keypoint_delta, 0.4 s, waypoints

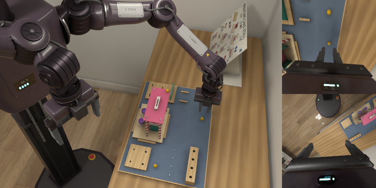R -175 595 401, 0 100 0, 70 0 72, 110. L 271 1018 766, -1 100 0, 97 1 -24, 26. Base. Camera 1114, -2 76 65, 100 2 0

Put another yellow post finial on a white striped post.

R499500501 L500568501501500500501501500 B500500500
